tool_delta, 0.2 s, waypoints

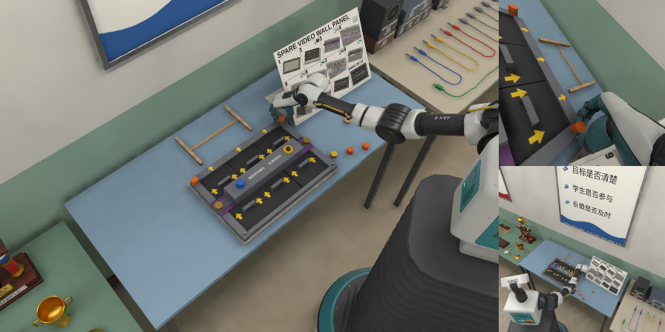R 109 1309 1118, -1 100 1, -95 -1 33, 14, tips 15 29 124, 24 56 125, 7 59 125, -10 43 56, -22 42 50. Base. Camera 1367, -1 82 57, 100 1 0

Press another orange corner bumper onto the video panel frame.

R500497512501500500487t501530488i497490496m499483491r500500500l500500500 B500500500
